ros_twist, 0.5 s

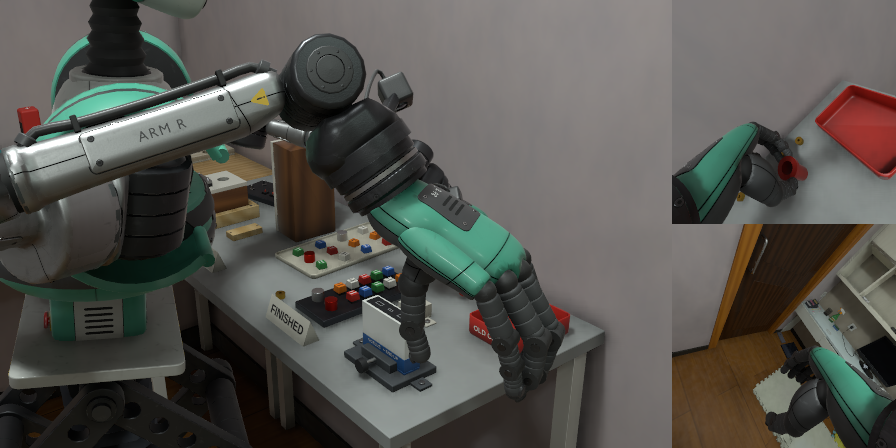R 261 -479 343, 1 -1 -100, 77 -63 1, 60, tips 15 9 124, 21 84 125, 4 84 125, -12 85 122, -27 87 109. L 573 180 66, 0 0 -100, -99 -14 0, 28, tips 15 -24 124, 24 -66 126, 6 -67 125, -10 -40 60, -21 -39 55. Base. Camera 50 -907 645, 24 89 -39, 96 -27 -3

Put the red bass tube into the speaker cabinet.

right_twist: {linear: {x: 0.000, y: 0.000, z: 0.000}, angular: {x: 0.00, y: 0.00, z: 0.00}}
right_gripper: {position: 0.060}
right_thumb: {thumb_x: 0.000, thumb_y: 0.000, thumb_z: 0.000}
right_index: {index_x: 0.000, index_y: 0.000, index_z: 0.000}
right_middle: {middle_x: 0.000, middle_y: 0.000, middle_z: 0.000}
right_ring: {ring_x: 0.000, ring_y: 0.000, ring_z: 0.000}
right_little: {little_x: 0.000, little_y: 0.000, little_z: 0.000}
left_twist: {linear: {x: 0.000, y: 0.000, z: 0.068}, angular: {x: 0.00, y: 0.00, z: 0.00}}
left_gripper: {position: 0.013}
left_thumb: {thumb_x: 0.002, thumb_y: -0.002, thumb_z: -0.001}
left_index: {index_x: 0.000, index_y: 0.000, index_z: 0.000}
left_middle: {middle_x: 0.000, middle_y: 0.002, middle_z: 0.000}
left_ring: {ring_x: 0.000, ring_y: -0.002, ring_z: -0.003}
left_little: {little_x: -0.001, little_y: -0.002, little_z: -0.004}
cmd_vel: {linear: {x: 0.000, y: 0.000}, angular: {z: 0.000}}
